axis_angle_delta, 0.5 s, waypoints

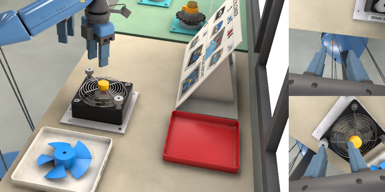R 411 -95 149, 0 0 -100, 56 -83 0, 44. L 316 50 149, 0 0 -100, -37 -93 0, 44. Base. Camera 383 -1114 746, 14 80 -58, 99 -12 6

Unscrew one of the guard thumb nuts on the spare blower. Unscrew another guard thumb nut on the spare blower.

right position: -0.2 0.0 0.1; rotation: 0.46 -0.88 0.10 0.1
left position: -0.2 0.0 0.1; rotation: 0.72 -0.70 0.02 0.1
base: 6.1 -7.2 -6.0
